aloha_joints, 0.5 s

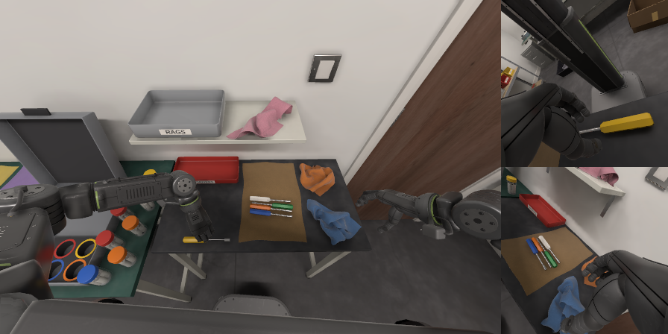R joints 107 104 -125 132 83 -41 9, 355 -303 244, -10 21 -97, 92 39 -1, 64, tips 13 1 104, 18 78 105, 3 78 105, -10 78 102, -24 79 90. L joints 57 51 -93 101 97 -71 -108, 347 190 74, 9 1 -100, 87 49 9, 34, tips 13 -16 104, 17 -62 105, 3 -62 106, -11 -63 102, -23 -64 92. Torso joints 844. Base. Camera 128 4 708, 63 4 -78, 6 -100 0
[0.999, 0.883, -1.624, 1.760, 1.684, -1.244, -1.876, 0.42, 0.013, -0.016, 0.104, 0.017, -0.062, 0.105, 0.003, -0.062, 0.106, -0.011, -0.063, 0.102, -0.023, -0.064, 0.092, 1.870, 1.807, -2.176, 2.311, 1.453, -0.724, 0.149, 0.79, 0.013, 0.001, 0.104, 0.018, 0.078, 0.105, 0.003, 0.078, 0.105, -0.010, 0.078, 0.102, -0.024, 0.079, 0.090, 0.844, 0.000, 0.000, 0.000]

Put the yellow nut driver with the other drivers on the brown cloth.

[1.156, 0.833, -1.880, 1.755, 1.645, -1.267, -2.149, 0.43, 0.013, -0.017, 0.104, 0.017, -0.062, 0.105, 0.003, -0.062, 0.105, -0.011, -0.062, 0.102, -0.023, -0.064, 0.092, 1.870, 1.807, -2.175, 2.311, 1.454, -0.725, 0.149, 0.80, 0.013, 0.001, 0.104, 0.018, 0.078, 0.105, 0.003, 0.078, 0.105, -0.010, 0.079, 0.102, -0.024, 0.079, 0.090, 0.843, 0.000, 0.000, 0.000]
